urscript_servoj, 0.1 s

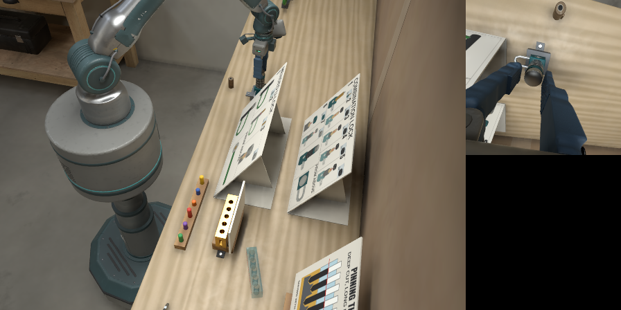R joints 8 47 93 1 40 49, 625 -78 128, 0 1 -100, 84 54 1, 39. Torso joints 304. Base. Camera -266 -1049 1200, 39 51 -77, 78 -62 -1
servoj([0.1341, 0.8170, 1.6207, 0.0110, 0.6990, 0.8628])
rq_move(146)
set_torso([0.304])
set_base([0.000, 0.000, 0.0000])

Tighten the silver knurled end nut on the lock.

servoj([0.1356, 0.8198, 1.6196, -0.0015, 0.7012, 0.8896])
